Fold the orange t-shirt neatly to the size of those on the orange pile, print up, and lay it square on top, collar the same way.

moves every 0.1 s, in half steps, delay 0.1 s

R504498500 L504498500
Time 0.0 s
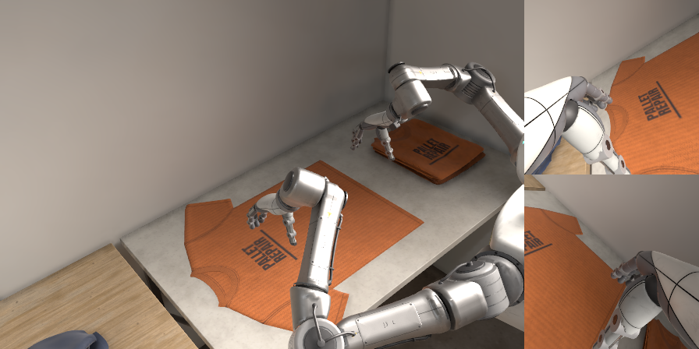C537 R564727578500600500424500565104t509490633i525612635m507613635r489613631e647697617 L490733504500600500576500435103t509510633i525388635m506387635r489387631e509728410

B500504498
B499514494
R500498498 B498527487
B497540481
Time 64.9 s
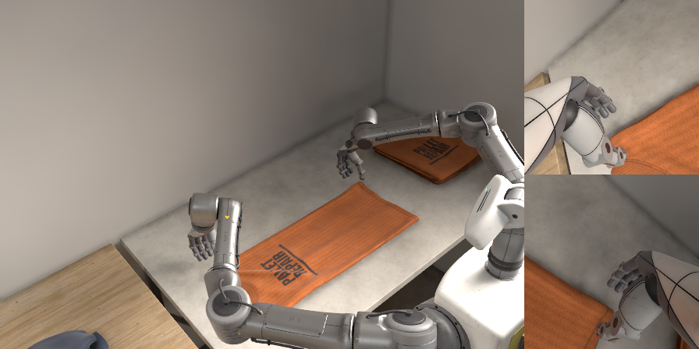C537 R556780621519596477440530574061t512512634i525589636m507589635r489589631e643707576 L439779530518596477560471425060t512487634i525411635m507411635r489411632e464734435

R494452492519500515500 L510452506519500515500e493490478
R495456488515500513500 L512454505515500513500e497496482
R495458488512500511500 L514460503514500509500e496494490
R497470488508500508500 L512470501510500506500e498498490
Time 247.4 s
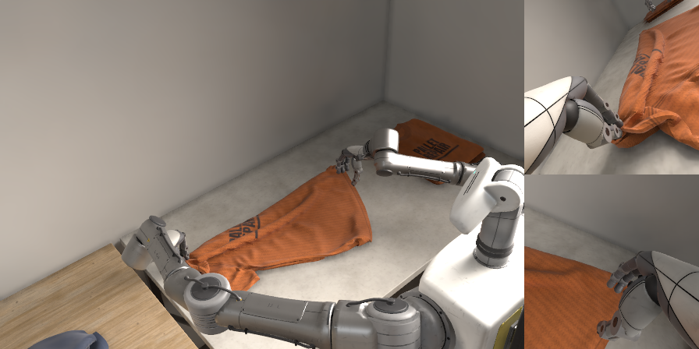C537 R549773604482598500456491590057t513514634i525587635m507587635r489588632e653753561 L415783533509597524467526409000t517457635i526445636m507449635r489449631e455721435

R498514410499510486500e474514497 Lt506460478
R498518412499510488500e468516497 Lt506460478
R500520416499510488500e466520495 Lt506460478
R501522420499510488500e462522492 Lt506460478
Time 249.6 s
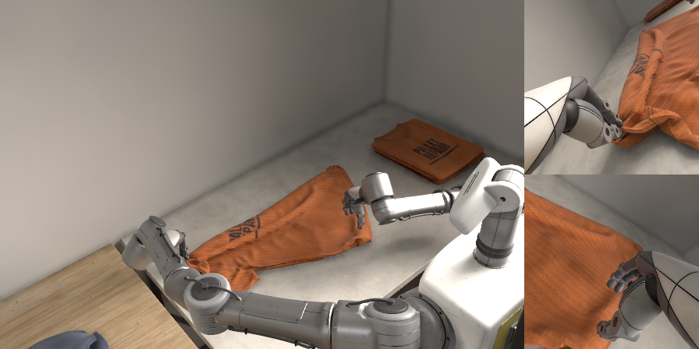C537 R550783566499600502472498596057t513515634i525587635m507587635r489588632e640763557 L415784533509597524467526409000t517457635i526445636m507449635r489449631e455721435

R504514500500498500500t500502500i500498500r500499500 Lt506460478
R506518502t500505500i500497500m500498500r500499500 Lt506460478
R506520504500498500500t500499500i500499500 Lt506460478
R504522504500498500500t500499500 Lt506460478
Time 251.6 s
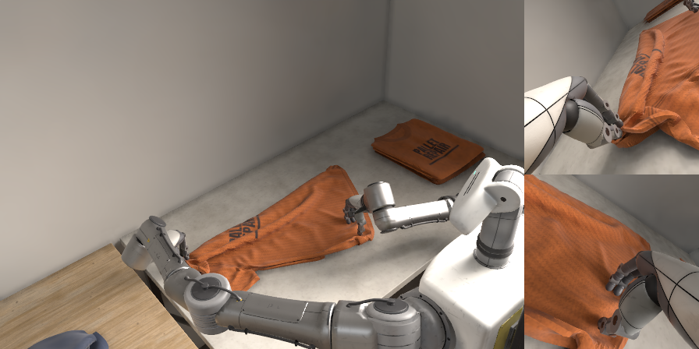C537 R551793568499600502469498595044t514520634i525579635m507580635r489579632e645766554 L415783533509597524467526409000t517457635i526445636m507449635r489449631e455722435

Rt501504500i500495500m500496500r500494500 Lt506460478
Ri500495500m500496500r500494500 Lt506460478
Rt501504500i500495500m500496500r500494500 Lt506460478
Rt501504500i500495500m500496500r500494500 Lt506460478
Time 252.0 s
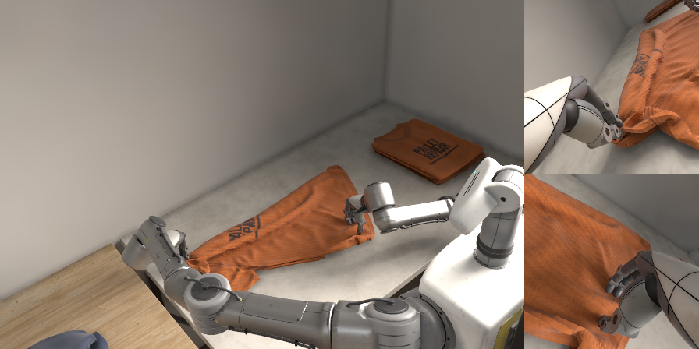C537 R551793568499600502469498595036t514523634i525574635m507575635r489571632e645766554 L415783533509597524467526409000t517457635i526445636m507449635r489449631e455722435

Rt501504500i500495500m500496500r500494500 Lt506460478
Rt501504500i500495500m500496500r500494500 Lt506460478
Rt501504501i500495500m500496501r500494500 Lt506460478
Rt501504501i500495500m500496501r500494500 Lt506460478
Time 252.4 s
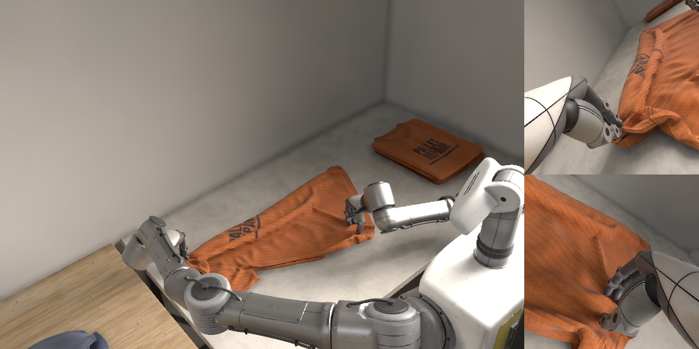C537 R551793568499600502469498595027t515527634i525568636m507571635r489564632e645766554 L415783533509597524467526409000t517457635i526445636m507449635r489449631e455722435

Rt501505500i500494500m500496500r500494500 Lt506460478
Rt501507500i500494500m500495500r500494500 Lt506460478
Rt501507500i500494500m500495500r500494499 Lt506460478
Rt501506500i500494500m500495500r500494499 Lt506460478
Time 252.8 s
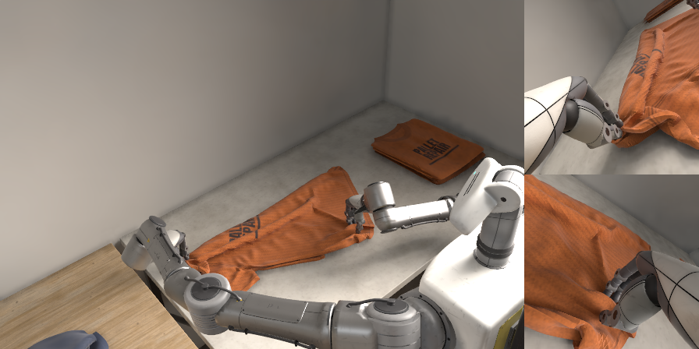C537 R551793568499600502469498595016t515532635i525562636m507565635r489556632e645766554 L415783533509597524467526409000t517457635i526445636m507449635r489449631e455722435

Rt501507500i500493500m500495500 Lt506460478
Rt501508499i499493499m500495500 Lt506460478
Rt501508499i499493498m500494500 Lt506460478
Rm500494499 Lt506460478
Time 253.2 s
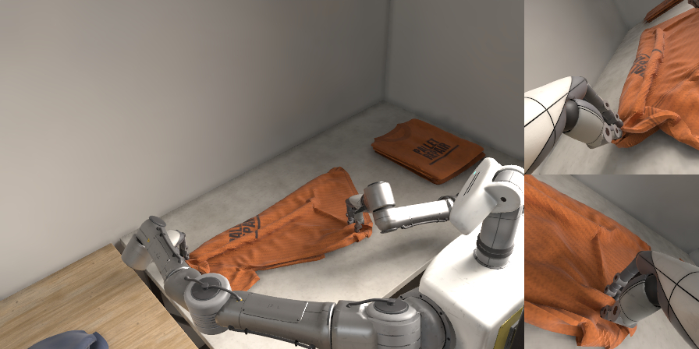C537 R551793568499600502469497595005t516537635i525556636m507560636r489552631e645766554 L415783533509597524467526409000t517457635i526445636m507449635r489449631e455722435

Rt501503499i500497499m500494499 Lt506460478
Ri499498499m500494499 Lt506460478
Rt501511497i498495498m499497498 Lt506460478
Rt503527491i496487495m499494497 Lt506460478
Rt505540482i495479490m499491494 Lt506460478
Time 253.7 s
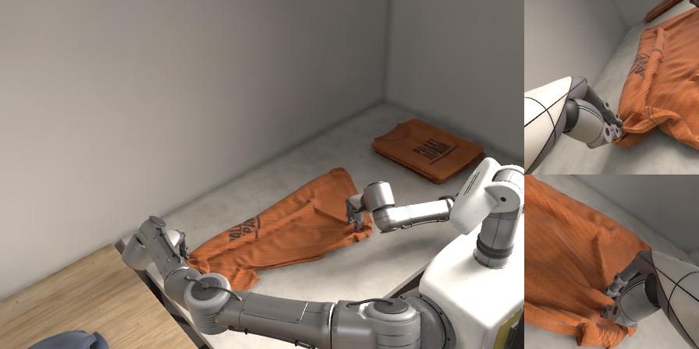C537 R551793568499600502468498595003t516537635i525555636m506556635r489552631e645766554 L415783533509597524467526409000t517457635i526445636m507449635r489449631e455722435

Rt506543478i495476488m499488494 Lt506460478
Rt506543478i495476488 Lt506460478
Rt506543478 Lt506460478
Rt506543478i494476488m500487493 Lt506460478
Rt506543478 Lt506460478
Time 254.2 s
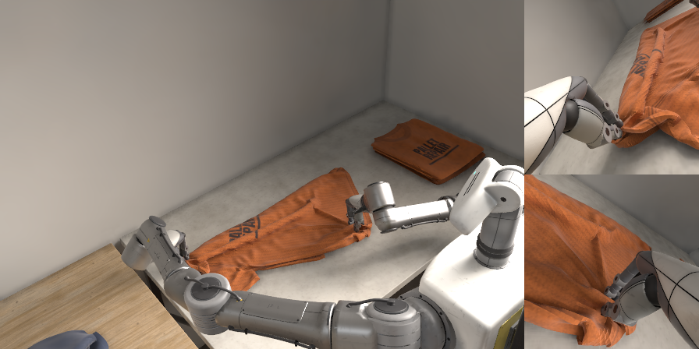C537 R551793568499600502468498595000t517539635i525555636m506557636r489552631e645766554 L415783533509597524467526409000t517457635i526445636m507449635r489449631e455722435

Rt506543478 Lt506460478
Rt506543478i493476488 Lt506460478
Rt506543478 Lt506460478
Rt506543478 Lt506460478
Rt506543478 Lt506460478
Rt506543478 Lt506460478
Rt506543478 Lt506460478
Rt506543478 Lt506460478
Rt506543478 Lt506460478
Rt506543478 Lt506460478
Rt506543478 Lt506460478
Rt506543478 Lt506460478
Rt506543478 Lt506460478
Rt506543478 Lt506460478
Rt506543478 Lt506460478
Rt506543478 Lt506460478
Rt506543478 Lt506460478
Rt506543478 Lt506460478
Rt506543478 Lt506460478
Rt506543478 Lt506460478
Rt506543478 Lt506460478
R502498498500498500500t506543478e500492504 Lt506460478
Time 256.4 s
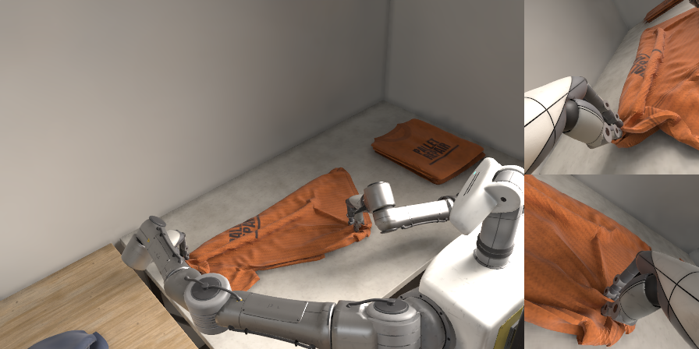C537 R551793568499600502469498595000t517539635i526554636m510557635r489552631e645766554 L415783533509597524467526409000t517457635i526445636m507449635r489449631e455722435

R502490498502498500500t506543478 Lt506460478
R502482500504498500500t506543477m496486493 Lt506460478
R500474498504498502500t506543477 Lt506460478
R500470498506498502500t506543477 Lt506460478
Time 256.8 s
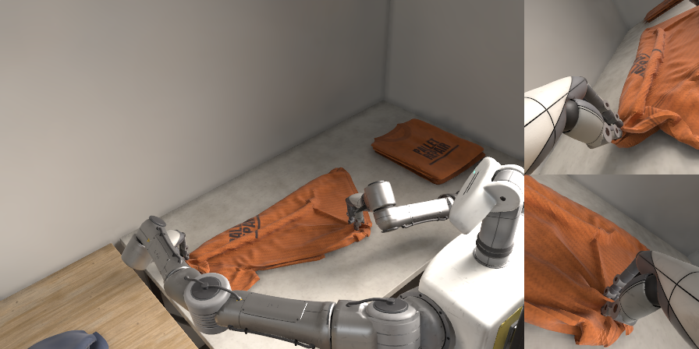C537 R551790568499600504467496594000t517539635i526554636m509557636r489552631e645764556 L415784533509597524467526409000t517457635i526445636m507449635r489449631e455721435

R500470498506496502500t506543478 Lt506460478
R500476498t506543478 Lt506460478
R500480498504498502500t506543478 Lt506460478
R502488498t506543478 Lt506460478
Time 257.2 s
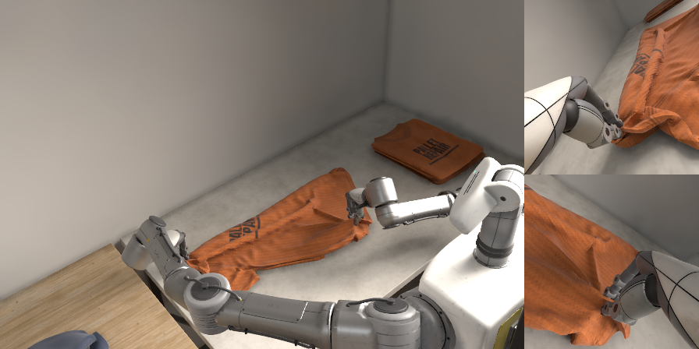C537 R550785568497600508465492593000t517540635i526554636m508557636r489552631e644763557 L415783533509597524467526409000t517457635i526445636m507449635r489449631e455721435

R502494500t506543478 Lt506460478
Rt506543478 Lt506460478
Rt506543477 Lt506460478
R502498498t506543477i493475487 Lt506460478
Rt506543477 Lt506460478
Rt506543477 Lt506460478
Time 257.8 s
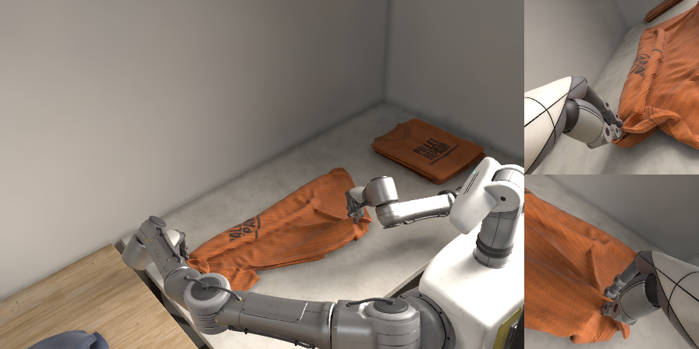C537 R550784568497600508465491593000t517540635i525554636m508557636r489552631e644763557 L415783533509597524467526409000t517457635i526445636m507449635r489449631e455721435

Rt506543477 Lt506460478
Rt506543477 Lt506460478
Rt506543477 Lt506460478
R502494500t506543477 L506492496t506460478
R504484506502498502500t506543477 L510482492t506460478e496488492
R506472510504496502500t506543477 L515470489502500500500t506460478e491482482
R507464512504496502500t506543477 L517462489504500498500t506460478e491480478
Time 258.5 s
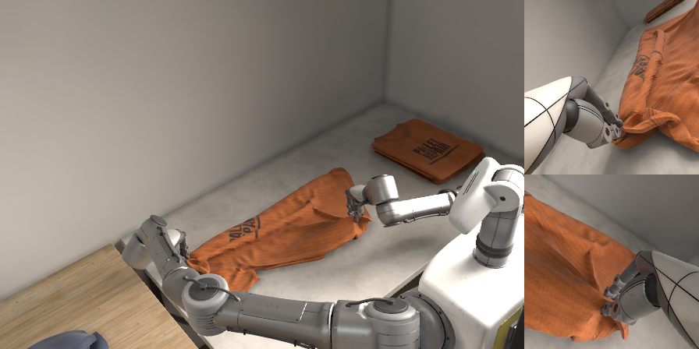C537 R550781569496599509464490593000t517540635i525555636m508557636r489552631e645761558 L416781532509597525467526409000t517457635i526445636m507449635r489449631e453719431

R507460514504496502500t506543477e509474514 L517460487t506460478
R507458516504494502500t506543477 L519458487504498498500t506460478
R509456518504494504500t506543477 L521454485t506460478
R509454518504494504500t506543477 L521454483504500498500t506460478
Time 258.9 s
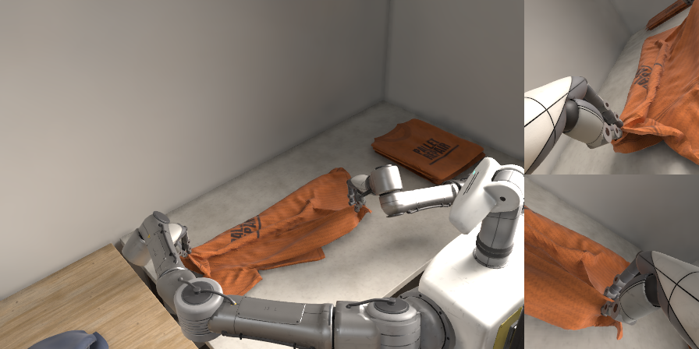C537 R551773573494599512461487591000t517540635i525555636m508557636r489552631e648756560 L419772529509596527468529410000t517457635i526445636m507449635r489449631e451713423

R511450519504494504500t506543477 L521450483504500498500t506460478
R511448519506494504500t506543477 L521448483504500498500t506460478
R511448519506494504500t506543477 L523446483504500498500t506460478
R511444520506492504500t506543477 L523444483504500498500t506460478
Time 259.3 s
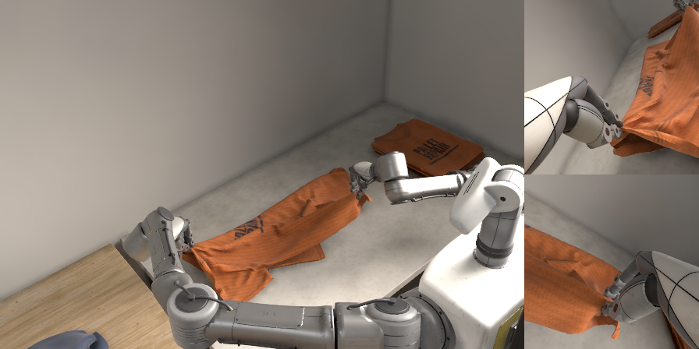C537 R553762577490598515457482589000t517540635i525555636m508557636r489552631e651750562 L424762526510595530468532411000t517457635i526445636m507449635r489449631e450707415

R511444520506492504500t506543477e520464511 L525442481504500498500t506460478e499470472
R513440521506492504500t506543477 L525440479504500498500t506460478e501468468
R515438519506492504500t506543477 L527438479506500498500t506460478e501468470
R515438517506492506500t506543477 L527438479506500498500t506460478
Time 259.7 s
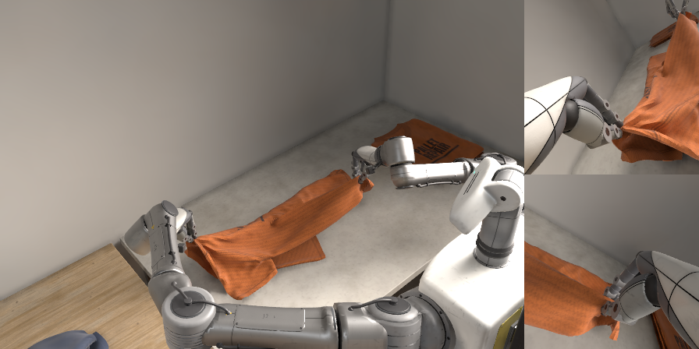C537 R555750582487597518452478585000t517540635i525555636m508557636r489552631e655743565 L428750523511594533469535412000t517457635i526445636m507449635r489449631e450700406

R517436517506492506500t506543477 L527436477504500498500t506460478
R517436515506492506500t506543477 L527434477504500498500t506460478
R517436515508492504500t506543477 L529434475504500496500t506460478
R519434513508492504500t506543477 L529434475506500496500t506460478
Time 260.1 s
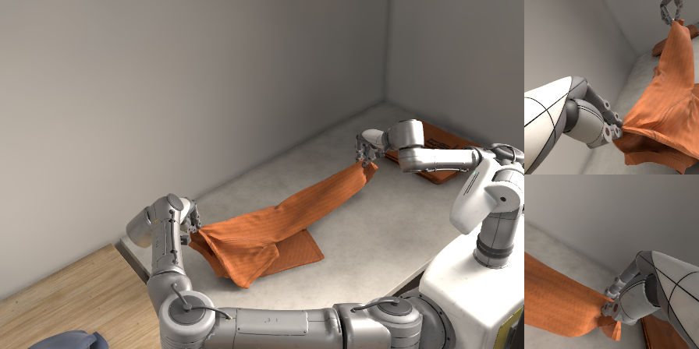C537 R558737585482596522448472581000t517540635i525555636m508557636r489552631e660736566 L434737518512592536470538413000t517457635i526445636m507449635r489449631e451694398

R522434511506492506500t506543477 L529434475506500498500t506459478
R522432509506492506500t506543477 L531434475504500498500t506459478e509470472
R524432507508492504500t506543477 L531432473504500498500t506460478e509470474
R524432505508492504500t506543477 L531432473506500498500t506460478e509476472
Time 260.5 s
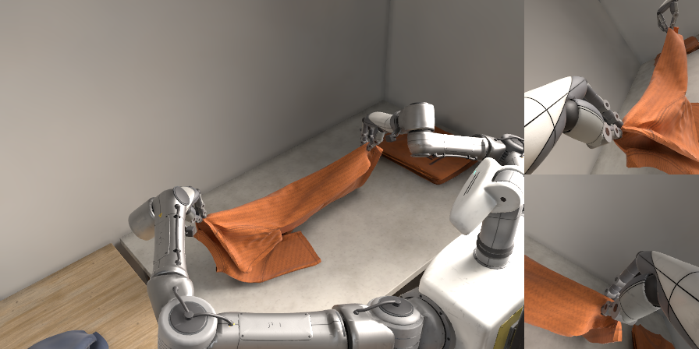C537 R562723588477594525445466576000t517540635i525555636m508557636r489552631e665729566 L440723513513591540470542414000t517457635i526445636m507449635r489449631e453688390

R526434503508492506500t506543477 L531434473506500498500t506459478e509478474
R526434501506492506500t506543477 L531432473504500496500t506459478
R528434499506492506500t506543477 L531434471504500496500t506459478
R528436497506490504500t506543477 L531434471506500498500t506460478
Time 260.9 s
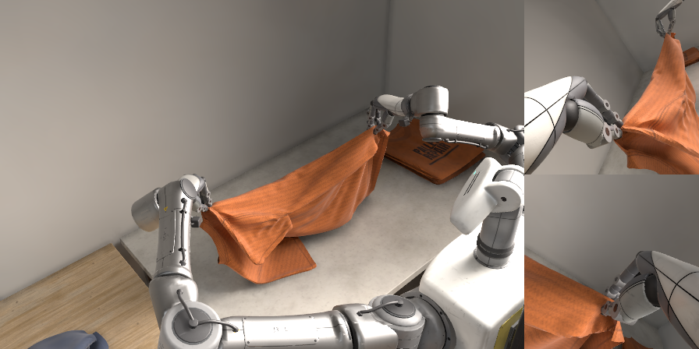C537 R567709588472592528442460571000t517540635i525555636m508557636r489552631e670722565 L446709508515589543472546416000t517457635i526445636m507449635r489449631e456683383

R528436495508490504500t506543477 L531436473506500498500t506459478
R528436493508492504500t506543477 L531436473504500498500t506459478
R528438493506492506500t506543477 L531438473504500498500t506459478
R528438493506492506500t506543477 L531438471504500498500t506459478
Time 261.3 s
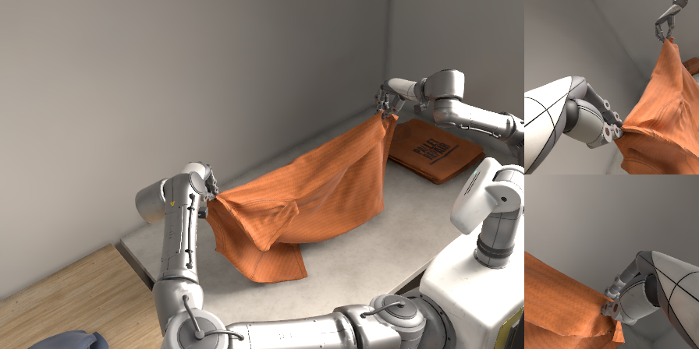C537 R572696587467589530438455565000t517540635i525555636m508557636r489552631e676716564 L453696503515587547472549417000t517457635i526445636m507449635r489449631e459680376

R530440491506492504500t506543477 L531438471504500498500t506459478
R530442489506494504500t506543477 L529442473504500498500t506459478e513482481
R529444487506494504500t506543477 L529444473506500498500t506459478
R529446487506492504500t506543477 L529444475t506459478
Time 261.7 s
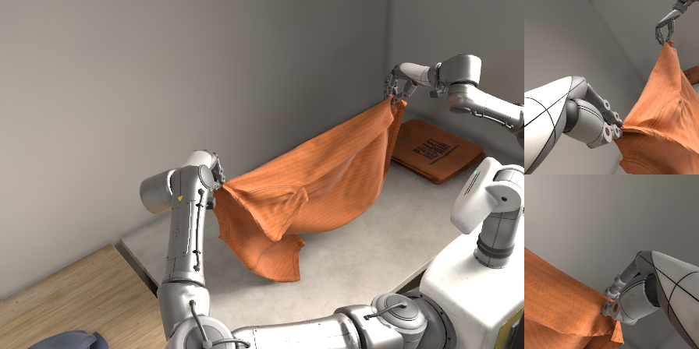C537 R578684586462587532437450560000t517540635i525555636m508557636r489552631e680711562 L459684497516585550473552419000t517457635i526445636m507449635r489449631e462676371

R529446487506492504500t506543477 L527446475504500498500t506459478
R526450489504494504500t506543477 L525450477504500498500t506459478
R524452489504494504500t506543477 L525452477504500498500t506459478
R524454489504494504500t506543477 L523454477504500498500t506459478
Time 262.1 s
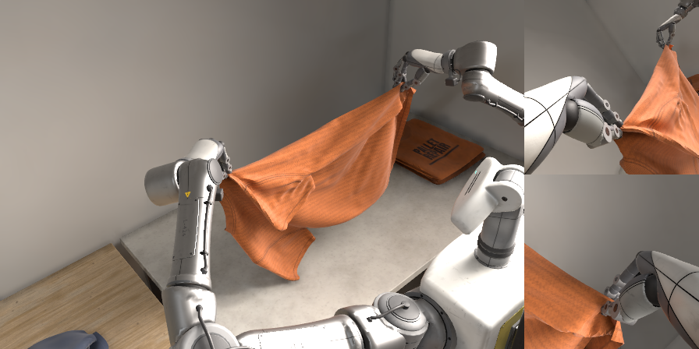C537 R583673584458585533435447555000t517540635i525555636m508557636r489552631e684707560 L464673493517584552474555420000t517457635i526445636m507449635r489449631e464675367

R522456489504494502500t506543477 L523456479t506459478
R522458489504496502500t506543477 L521460481502500498500t506459478
R520462489504496502500t506543477 L519464481502500498500t506459478
R518468491504496502500t506543477 L517466483504500500500t506459478
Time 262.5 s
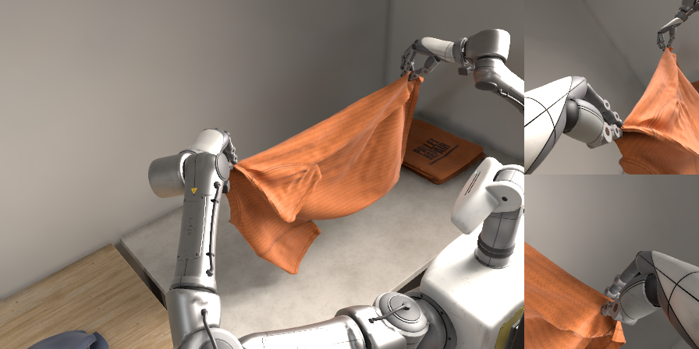C537 R587665582456583534434444551000t517540635i525555636m508557636r489552631e686703558 L468665489517583553475556421000t517457635i526445636m507449635r489449631e465674365

R516472493504496502500t506543477 L515472487t506459478
R510484494502498502500t506543477 L510484492t506459478
Rt506543477 L504494496t506459478
Rt506543477 L500498498500500498500t506459478
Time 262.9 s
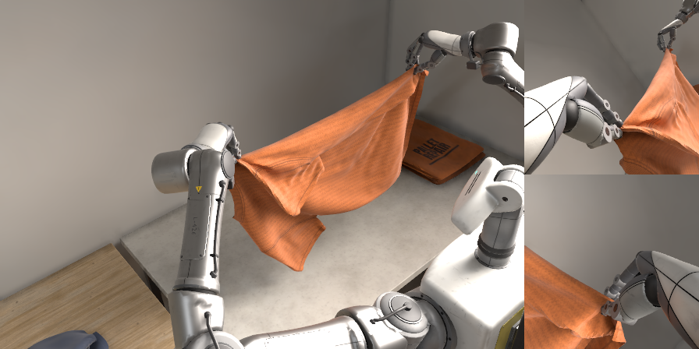C537 R589662581454582534434443549000t517540635i525555636m508557636r489552631e686702558 L470661487517582555474557422000t517457635i526445636m507449635r489449631e466673364

Rt506543477 Lt506459478
Rt506543477 Lt506459478
Rt506543477 Lt506459478
Rt506543477 Lt506459478
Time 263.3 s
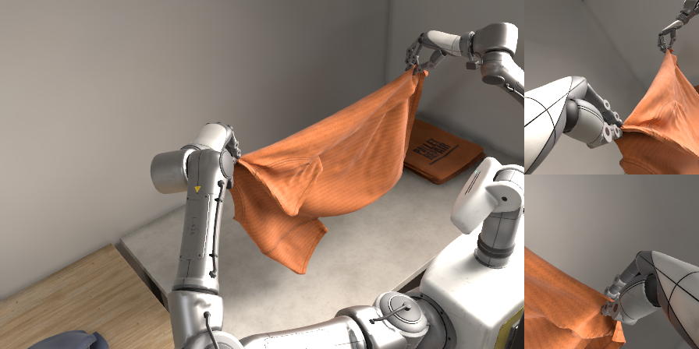C537 R589662581454582534434443549000t517540635i525555636m508557636r489552631e686702558 L470661487518582555475557422000t517457635i526445636m507449635r489449631e466673364

Rt506543477 Lt506459478
R502496498t506543477 Lt506459478
Rt506543477 Lt506459478
Rt506543477 Lt506459478
